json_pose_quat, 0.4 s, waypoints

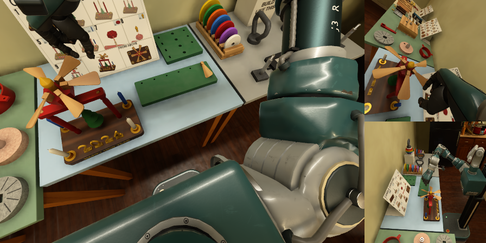R 460 76 1088, 10 -5 -99, 46 89 0, 10, tips 15 29 124, 15 65 125, 6 43 73, -10 41 64, -22 41 57. Base. Camera 109 -26 1325, 38 -17 -91, -40 -92 0
{"arm": {"position": [0.460, 0.076, 1.088], "rotation": [0.052, 0.234, 0.971, -0.013], "gripper": 0.010, "thumb": [0.015, 0.029, 0.124], "index": [0.015, 0.065, 0.125], "middle": [0.006, 0.043, 0.073], "ring": [-0.010, 0.041, 0.064], "little": [-0.022, 0.041, 0.057]}, "base": [0.000, 0.000, 0.000]}

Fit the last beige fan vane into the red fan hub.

{"arm": {"position": [0.490, -0.082, 1.073], "rotation": [0.028, 0.144, 0.989, -0.006], "gripper": 0.011, "index": [0.015, 0.065, 0.126], "middle": [0.006, 0.043, 0.074], "ring": [-0.010, 0.040, 0.066], "little": [-0.021, 0.039, 0.059]}}
